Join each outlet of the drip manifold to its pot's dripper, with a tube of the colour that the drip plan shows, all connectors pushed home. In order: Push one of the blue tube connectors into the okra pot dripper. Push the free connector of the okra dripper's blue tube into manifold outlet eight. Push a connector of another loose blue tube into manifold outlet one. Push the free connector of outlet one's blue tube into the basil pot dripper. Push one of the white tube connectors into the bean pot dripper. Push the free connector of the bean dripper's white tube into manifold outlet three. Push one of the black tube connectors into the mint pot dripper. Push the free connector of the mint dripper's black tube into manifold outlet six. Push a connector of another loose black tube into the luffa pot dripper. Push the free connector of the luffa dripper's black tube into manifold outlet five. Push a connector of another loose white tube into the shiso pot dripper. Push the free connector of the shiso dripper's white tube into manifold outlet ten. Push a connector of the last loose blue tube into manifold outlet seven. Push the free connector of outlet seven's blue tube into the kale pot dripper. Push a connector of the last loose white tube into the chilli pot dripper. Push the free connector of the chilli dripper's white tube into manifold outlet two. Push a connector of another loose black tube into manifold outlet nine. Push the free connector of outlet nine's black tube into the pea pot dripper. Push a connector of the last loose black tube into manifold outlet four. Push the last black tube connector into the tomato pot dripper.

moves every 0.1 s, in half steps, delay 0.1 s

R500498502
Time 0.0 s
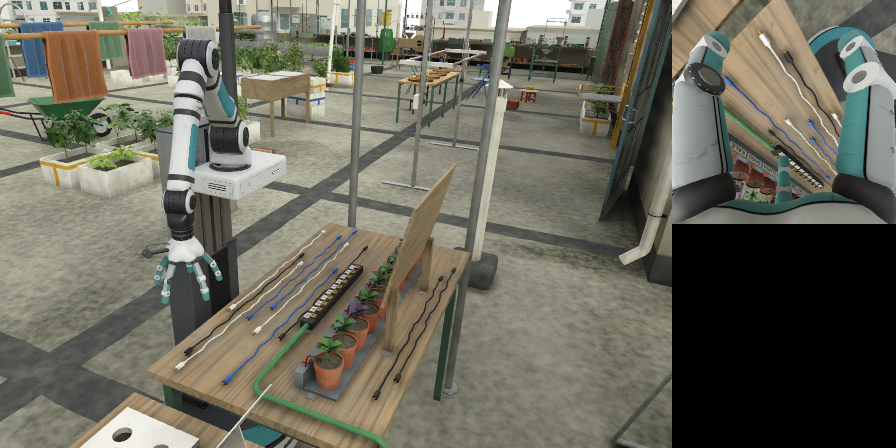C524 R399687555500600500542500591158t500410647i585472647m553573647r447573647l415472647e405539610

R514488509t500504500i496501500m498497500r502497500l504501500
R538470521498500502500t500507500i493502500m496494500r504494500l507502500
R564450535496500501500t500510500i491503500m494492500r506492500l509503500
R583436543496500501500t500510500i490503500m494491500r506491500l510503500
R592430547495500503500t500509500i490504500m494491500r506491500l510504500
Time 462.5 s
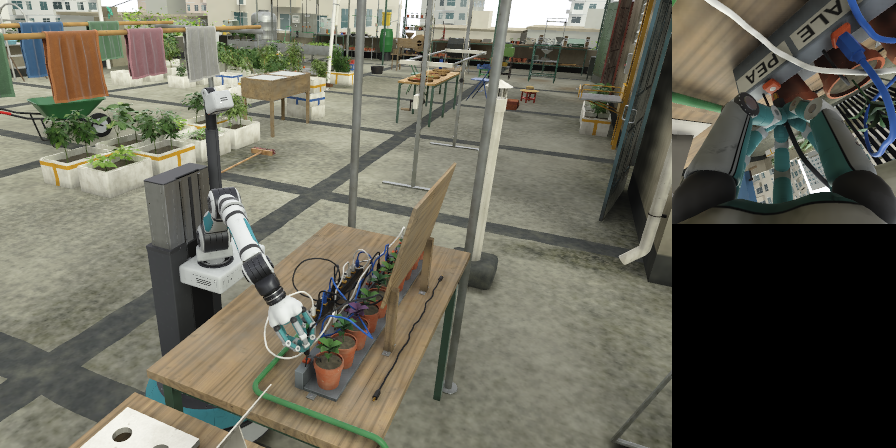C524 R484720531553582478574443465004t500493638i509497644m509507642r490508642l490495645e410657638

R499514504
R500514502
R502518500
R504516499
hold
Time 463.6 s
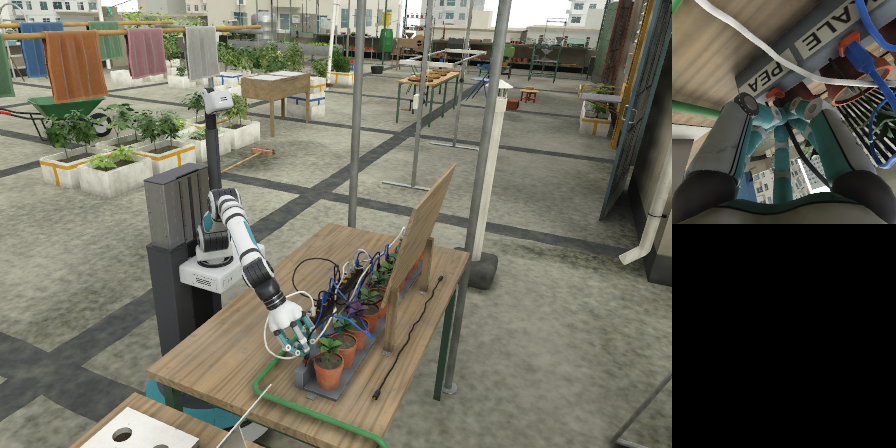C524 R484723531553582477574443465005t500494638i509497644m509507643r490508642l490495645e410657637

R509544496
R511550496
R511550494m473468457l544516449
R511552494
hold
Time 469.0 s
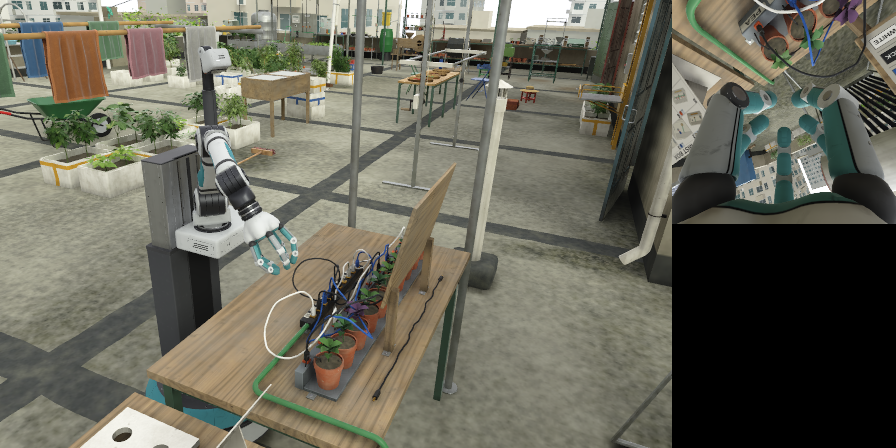C524 R469658538553582477574443465038t500473646i526492646m516522646r484522647l474492646e401603648

R497456503e500460500
R497460503e500460500
R500460502e500460498
R500456502e500460498
R500456502e500460498
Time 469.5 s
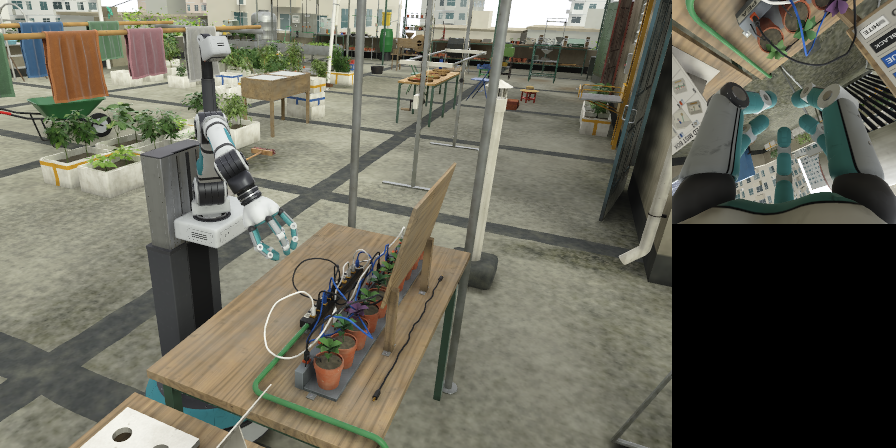C524 R469648538553582477574443465038t500473646i526492646m516522646r484522647l474492646e401595648

R497456503e500460500
R497460503e500460500
R497458503e500460498
R500460502e500460498
R500466502e500460498
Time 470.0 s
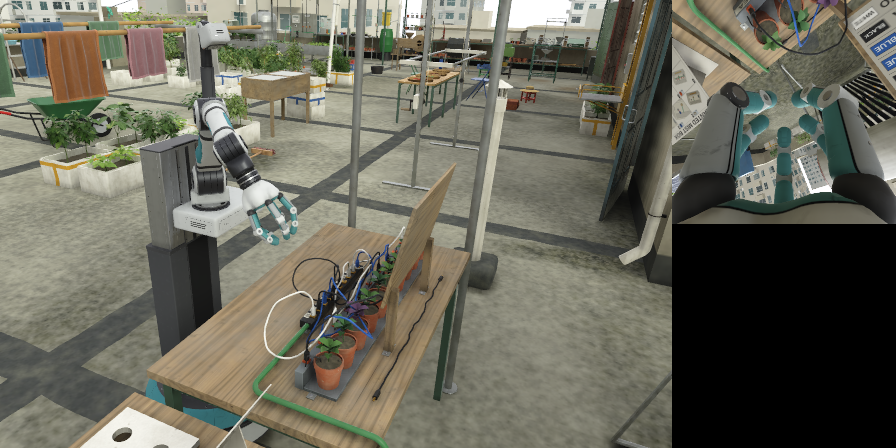C524 R469637538553582477574443465038t500473646i526492646m516522646r484522647l474492646e401584648

R499476504e500468498
R497484503e500482500
hold
hold
R488494518497486505500
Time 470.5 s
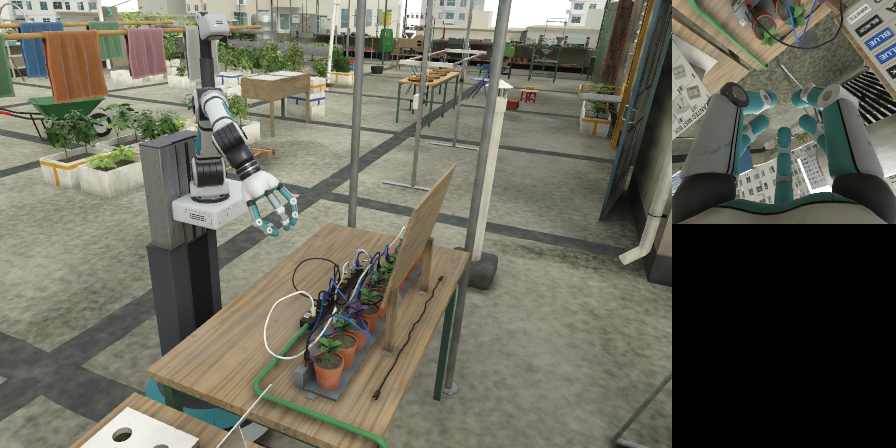C524 R469632538553582477574443465038t500473646i526492646m516522646r484522647l474492646e401577648

R480496534495474511500t500503500i497501500m498497500r502497500l503501500
R489512551495464515500t500508497i488504495m493490495r507490495l511503495
R505534561494456519500t500501500i499500500m499499500r500499500l501500500
R520550560491450521500t500499500i499500500m499500500r500499500l500500501
R527556555491450521500t500510495i487504493m492489493r508488493l513504493
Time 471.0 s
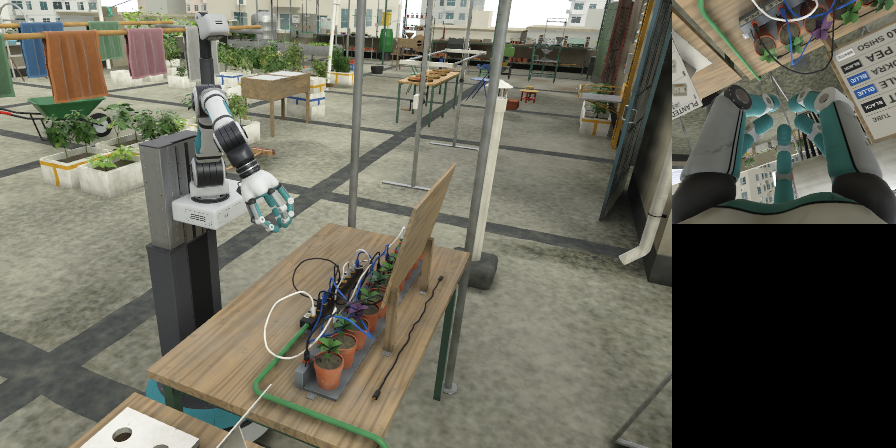C524 R468637549547588488587452493027t500478645i520494645m512517645r488517645l480493644e402575651

R530558548493452521500t500499501i502499501m501501501r499501501l498499501
R531558544493452523500t500503499i495501498m497496498r503496498l505502498
R534562540491452523500t500494504i508497505m505507505r495507505l492498505
R536562539491452521500t500497502r497505503
R535564535493452521500
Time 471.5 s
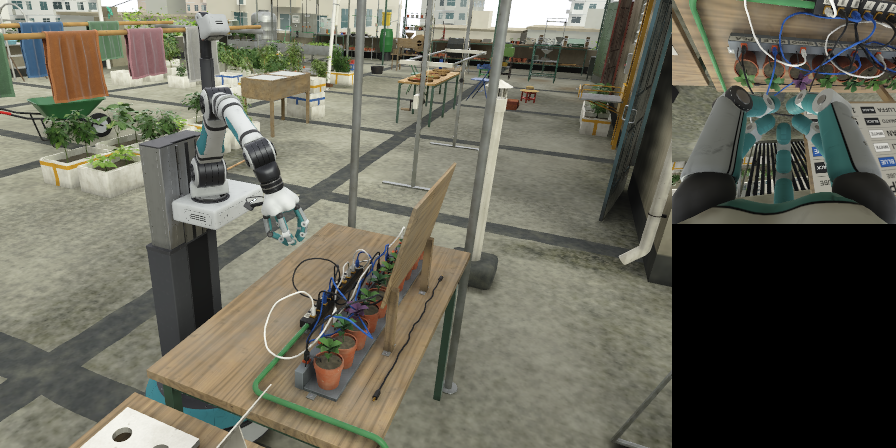C524 R476655561531595499588472537024t500478646i519494645m511516645r488516645l481494645e410578650

R537566529493452521500m502502501
R538566523491452521500i501500500
R538568521492452519500
R537570517492452519500
R537568508491454521500
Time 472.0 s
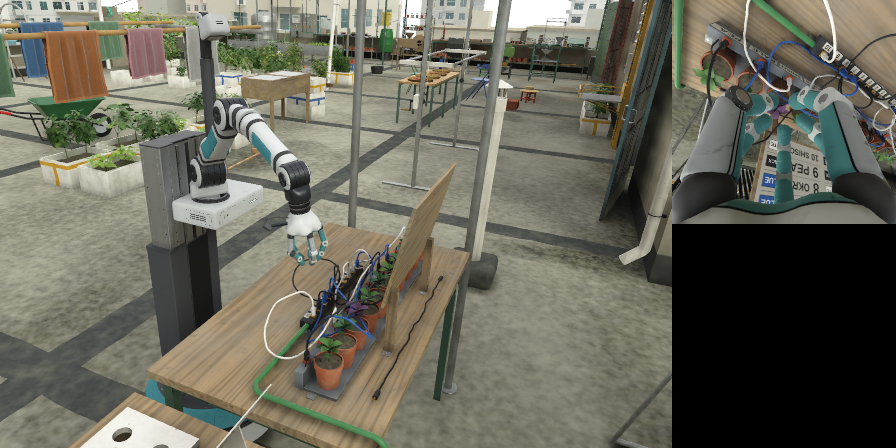C524 R486674568511599502566491575031t500477647i522493647m514519647r486519647l478493647e422587646

R530558503492460517500
R523546499495468513500
R509524498496482507500
hold
R498494502
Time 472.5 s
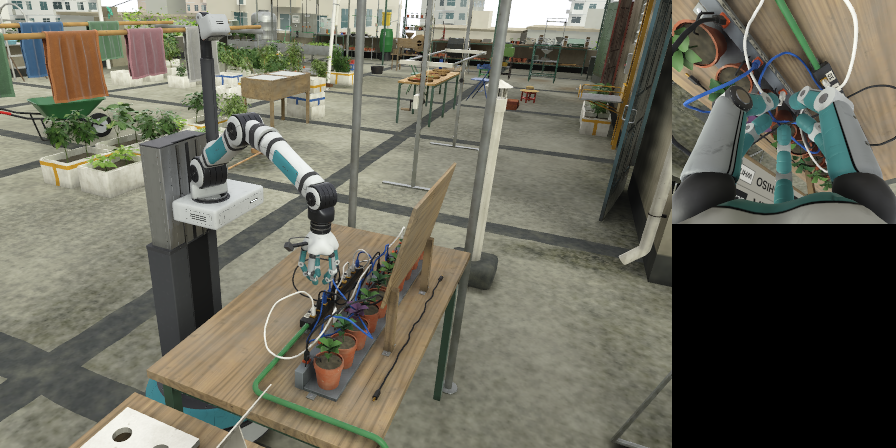C524 R492686568499600499542502591031t500477647i522493647m514519647r486519647l478493647e429595643

hold
hold
B505498500
B513494500
B522489500
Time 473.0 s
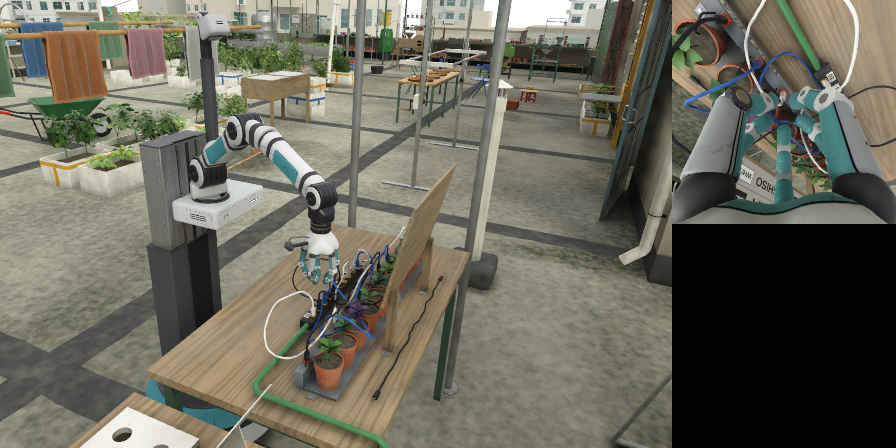C524 R493685567499600498542502591031t500477647i522493647m514519647r486519647l478493647e431595641

B530485500
B537482500
B542479500
B545478500
B546477500
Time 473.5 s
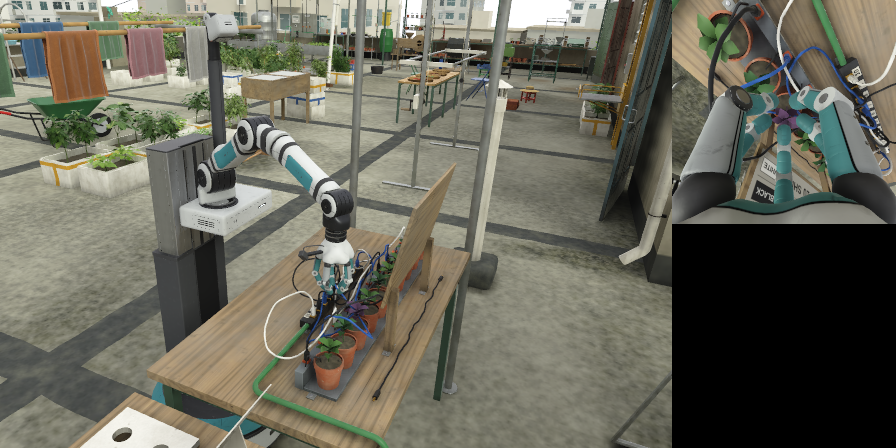C524 R505686553499600498542502591031t500477647i522493647m514519647r486519647l478493647e442595628

B546477501
B545478501
B541480500
R497498503 B535482500
B528486500
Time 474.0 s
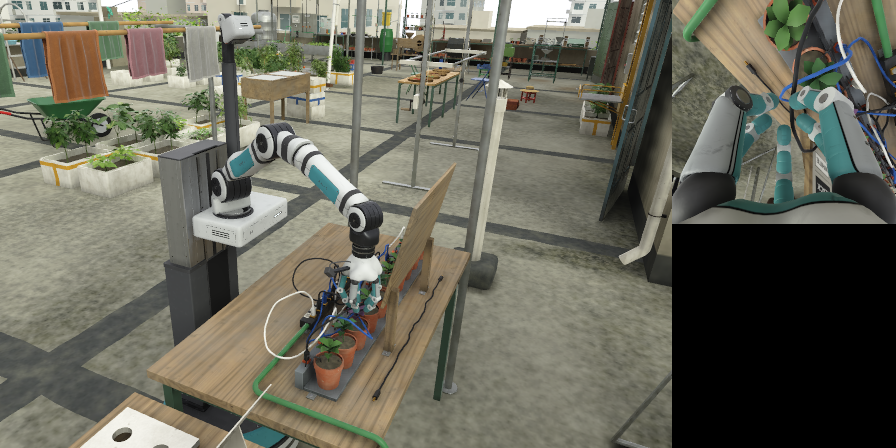C524 R522686531499600499542502591031t500477647i522493647m514519647r486519647l478493647e459595607

B521490500
B512494500
hold
hold
R515516495 B500500500
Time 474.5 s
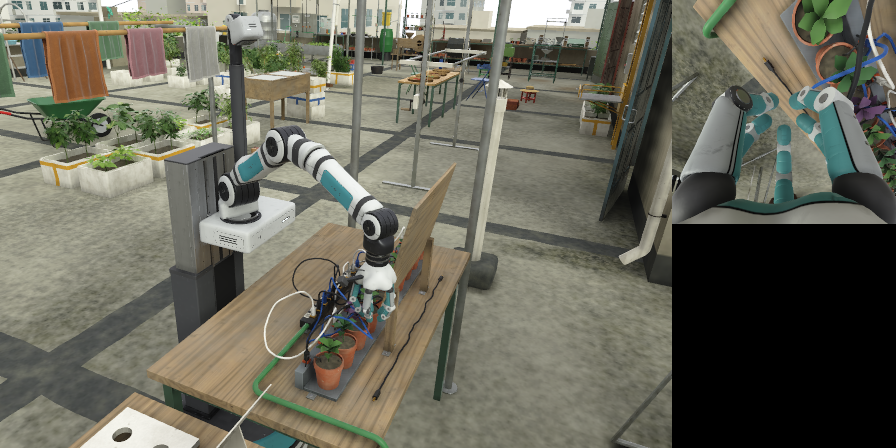C524 R529686523499600499542502591031t500477647i522493647m514519647r486519647l478493647e465594599

R536542485
R541574480
R532590485
R518600492
R509602498
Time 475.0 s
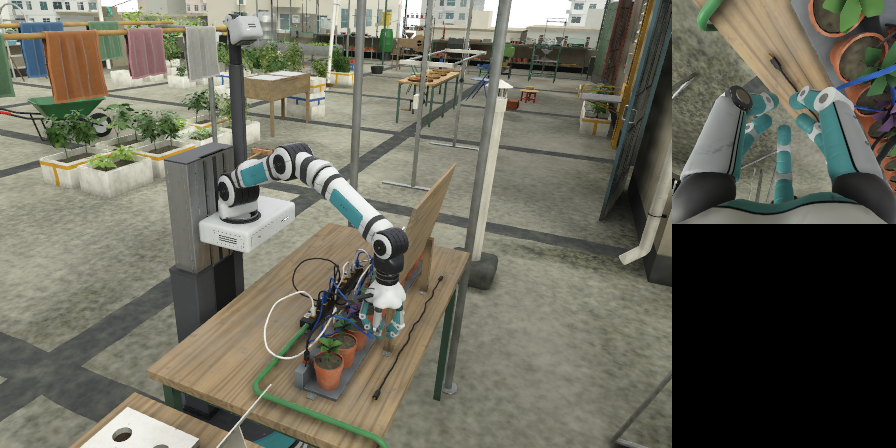C524 R537703519498600499542502591031t500477647i522493647m514519647r486519647l478493647e473611592

R502604502498502498500
R499604504
R495588505
R493566505
R493534503
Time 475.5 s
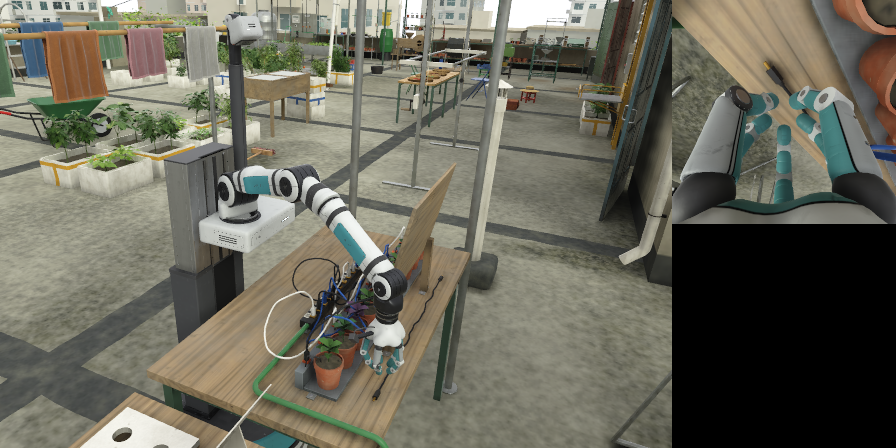C524 R537729520499600499543502590031t500477647i522493647m514519647r486519647l478493647e476623589

hold
hold
R500498502
R498500502
R495508495493500505500
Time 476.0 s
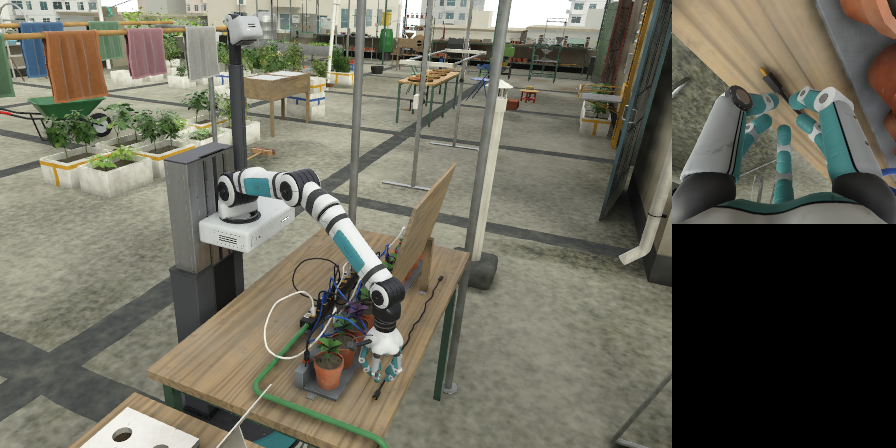C524 R537733520499600498543502590031t500477647i522493647m514519647r486519647l478493647e476624589

R491516486486498507500
R491520484482498508500
R489520483482498508500
R492520488
R495520495496500501500
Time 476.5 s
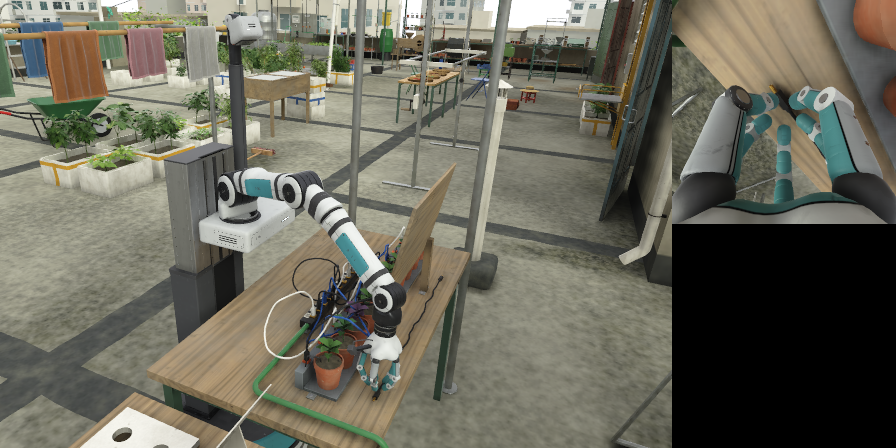C524 R535738516493599486541516590031t500477647i522493647m514519647r486519647l478493647e478626590

R497520497
R497520497
R497520497
R498518502
R500508502
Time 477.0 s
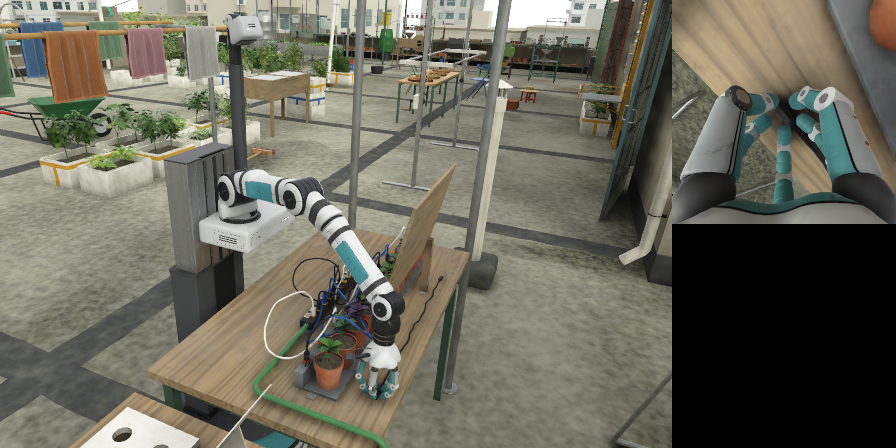C524 R534744514493599485541517590031t500476647i522493647m514518647r487519647l478493647e478631589

hold
R498502502
Rm500501500
hold
Rr499501500
hold
R498504502m499502500
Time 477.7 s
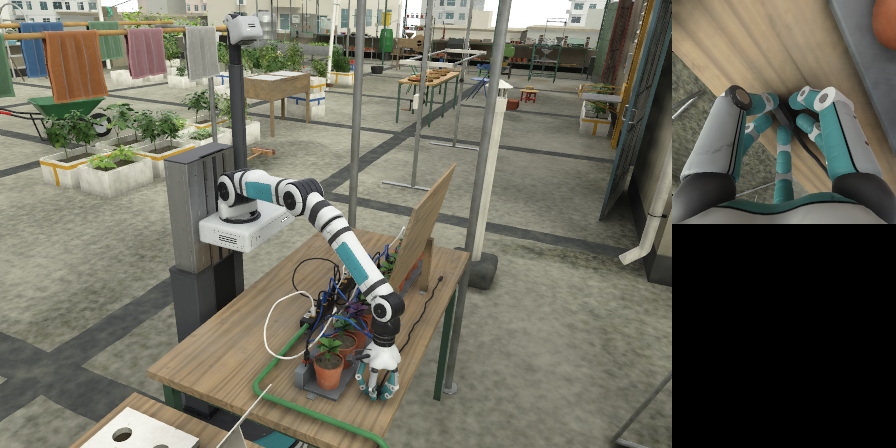C524 R534744514493599485541517589031t500476647i522493647m514518646r487519646l478493647e478631589

Ri497501500m498498500r502497500l504501500
Ri495502500m497497501l506501500
hold
R498502502i495502500m497497501r499501501l506502500
Ri495502500m498498500r499501500l506502500
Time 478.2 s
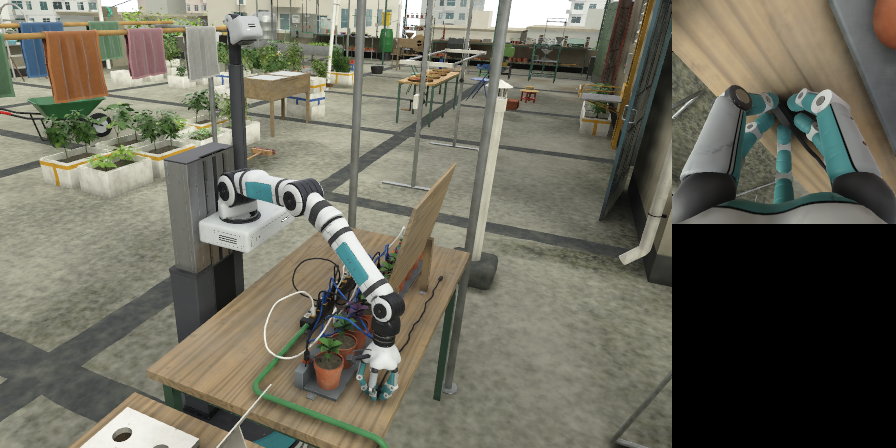C524 R534744514493599485541517590027t500476647i518494647m512516647r488517646l483494647e479631589

Ri495502500m500501500l506502500
Ri495502500m500501500l502501499
Ri494502499
Rt500502499i498500499m499499499l504501498
Rt500504498i496501497m497496498r503497498l508502497
